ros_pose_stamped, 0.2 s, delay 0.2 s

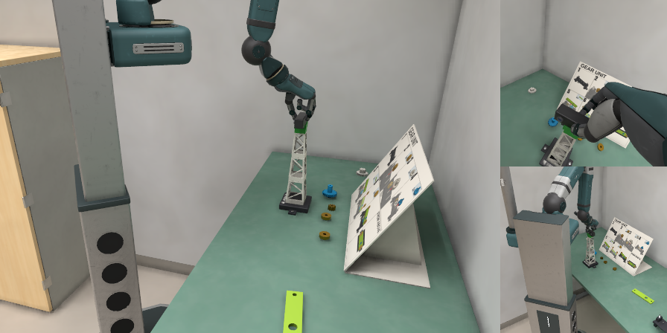R 458 -76 1051, 23 26 -94, 77 -64 1, 10, tips 16 29 124, 15 63 125, 7 45 63. Base. Camera -127 -1017 1355, 38 84 -39, 91 -41 2
pose: {position: {x: 0.4583, y: -0.0757, z: 1.0514}, orientation: {x: -0.890, y: -0.421, z: -0.162, w: 0.070}}
gripper: {position: 0.0098}
thumb: {thumb_x: 0.0157, thumb_y: 0.0294, thumb_z: 0.1242}
index: {index_x: 0.0151, index_y: 0.0634, index_z: 0.1255}
middle: {middle_x: 0.0069, middle_y: 0.0448, middle_z: 0.0627}
base: {forward: 0.0000, left: 0.0000, turn_left: 0.000}

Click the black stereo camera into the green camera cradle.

pose: {position: {x: 0.4579, y: -0.0752, z: 1.0456}, orientation: {x: -0.890, y: -0.421, z: -0.163, w: 0.069}}
gripper: {position: 0.0000}
thumb: {thumb_x: 0.0180, thumb_y: 0.0487, thumb_z: 0.1182}
index: {index_x: 0.0180, index_y: 0.0448, index_z: 0.1192}
